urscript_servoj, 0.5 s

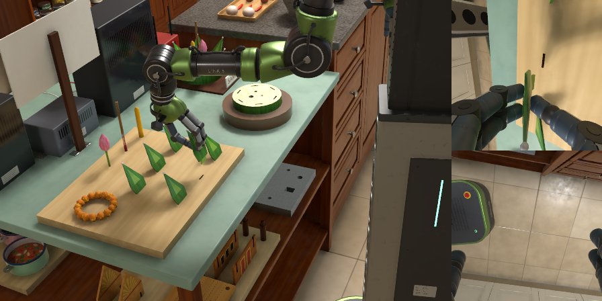R joints -28 45 35 19 -115 30, 563 71 188, 0 0 -100, 100 0 0, 126, tips 0 -75 146, 12 74 147, -12 74 147. L joints 91 2 88 9 -82 165, 85 558 104, -2 -51 -86, 25 83 -50, 3, tips 0 10 144, 12 -10 147, -12 -9 147. Torso joints 804. Base. Camera -1114 174 896, 81 21 -55, 20 -98 -7
servoj([-0.4841, 0.7906, 0.6065, 0.3370, -2.0138, 0.5321]) # right
rq_move(0) # right
set_thumb([0.000, -0.075, 0.146]) # right
set_index([0.012, 0.074, 0.147]) # right
set_middle([-0.012, 0.074, 0.147]) # right
servoj([1.5960, 0.0329, 1.5306, 0.1533, -1.4277, 2.8875]) # left
rq_move(250) # left
set_thumb([0.000, 0.010, 0.144]) # left
set_index([0.012, -0.010, 0.147]) # left
set_middle([-0.012, -0.009, 0.147]) # left
set_torso([0.804])
set_base([0.000, 0.000, 0.0000])

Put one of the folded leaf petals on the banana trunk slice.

servoj([-0.4848, 0.7897, 0.6086, 0.3374, -2.0145, 0.5333]) # right
servoj([1.0985, 0.0026, 1.6313, 0.1638, -1.5543, 2.6885]) # left
rq_move(255) # left
set_thumb([0.000, 0.000, 0.140]) # left
set_index([0.012, 0.001, 0.143]) # left
set_middle([-0.012, 0.000, 0.143]) # left
set_base([0.000, 0.000, -0.0004])
